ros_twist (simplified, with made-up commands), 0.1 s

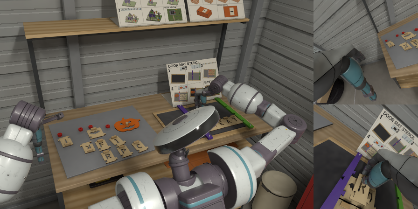R 744 -514 93, 0 -1 -100, 100 -1 0, 6, tips 21 46 153, 30 72 154, 6 73 154. L 455 476 303, 0 1 -100, -97 -26 0, 119, tips 21 14 152, 30 -130 154, 6 -130 154. Base. Camera -449 439 1021, 75 -40 -53, -44 -90 6

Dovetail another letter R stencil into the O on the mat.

right_twist: {linear: {x: -0.002, y: -0.237, z: 0.001}, angular: {x: 0.02, y: 0.01, z: -0.03}}
right_gripper: {position: 0.000}
right_thumb: {thumb_x: 0.000, thumb_y: 0.000, thumb_z: 0.000}
right_index: {index_x: 0.000, index_y: 0.000, index_z: 0.000}
right_middle: {middle_x: 0.000, middle_y: 0.000, middle_z: 0.000}
left_twist: {linear: {x: 0.000, y: 0.000, z: 0.000}, angular: {x: 0.00, y: 0.00, z: 0.00}}
left_gripper: {position: 0.119}
left_thumb: {thumb_x: 0.000, thumb_y: 0.000, thumb_z: 0.000}
left_index: {index_x: 0.000, index_y: 0.000, index_z: 0.000}
left_middle: {middle_x: 0.000, middle_y: 0.000, middle_z: 0.000}
cmd_vel: {linear: {x: 0.000, y: 0.000}, angular: {z: 0.00}}
